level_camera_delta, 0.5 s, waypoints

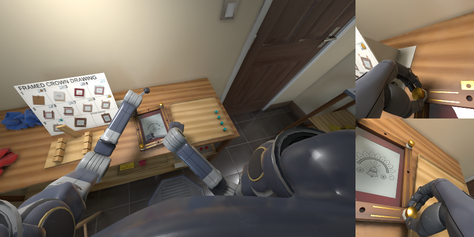R -24 610 280, 0 100 0, 2 0 100, 18, tips 14 30 124, 24 62 125, 6 63 125, -10 41 57, -22 42 51. L -280 611 441, 1 100 0, 79 0 -62, 19, tips 14 -29 125, 24 -63 126, 6 -63 126, -10 -40 66, -21 -39 59. Base. Head -13 57. Camera 1467, 0 84 54, 100 0 0

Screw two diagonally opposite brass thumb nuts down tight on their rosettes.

R500500500500492500504t500497500i500503500m500503500r500500500l501499500 L500500500500508500484t503486496i499506498m500505497r500500495l501500495 B500501500 E500500
